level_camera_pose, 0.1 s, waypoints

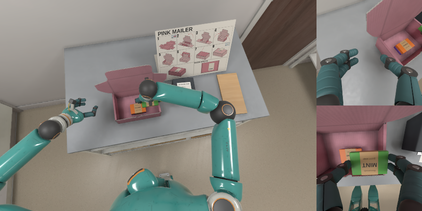R -36 864 311, -1 99 16, 98 -2 19, 80, tips 0 -49 146, 12 49 147, -12 48 147. L -327 828 272, 29 71 64, 91 0 -41, 50, tips 0 34 145, 12 -33 146, -12 -33 146. Base. Camera 1852, 1 95 31, 100 -1 0
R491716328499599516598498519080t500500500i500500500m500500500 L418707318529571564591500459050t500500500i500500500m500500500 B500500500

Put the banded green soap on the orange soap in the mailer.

R484717326499599514599499516065t500514499i500489500m500489500 L418707318529571565592499460050 B499500500
